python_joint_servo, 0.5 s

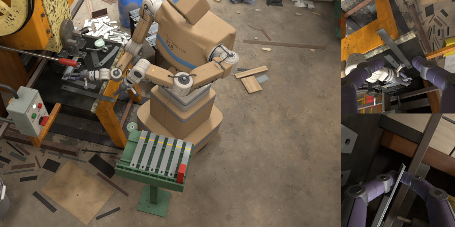R joints 25 6 -21 56 57 -8 2, 564 -460 30, 73 -68 -9, 30 19 94, 0, tips 0 -7 146, 0 6 146. L joints 99 -3 -81 67 -71 1 -15, 461 -65 175, 14 -45 -88, 99 11 10, 39, tips 0 28 146, 0 -28 146. Torso joints 321. Base. Camera 1111 885 1655, -42 -37 -83, -71 70 5
right.servo_j([0.444, 0.110, -0.375, 0.976, 0.995, -0.136, 0.032])
right.gripper.move(0.000)
right.move_thumb(0.000, -0.007, 0.146)
right.move_index(0.000, 0.006, 0.146)
left.servo_j([1.720, -0.057, -1.419, 1.165, -1.247, 0.016, -0.258])
left.gripper.move(0.039)
left.move_thumb(0.000, 0.028, 0.146)
left.move_index(0.000, -0.028, 0.146)
torso.move(0.321)
base.move(0.000, 0.000, 0.000)

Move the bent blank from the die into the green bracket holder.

right.servo_j([0.386, 0.047, -0.435, 1.110, 1.135, -0.177, -0.128])
right.move_thumb(0.000, 0.022, 0.127)
right.move_index(0.000, -0.031, 0.118)
left.servo_j([1.720, -0.056, -1.419, 1.166, -1.247, 0.015, -0.257])
left.gripper.move(0.031)
left.move_thumb(0.000, 0.026, 0.146)
left.move_index(0.000, -0.026, 0.147)
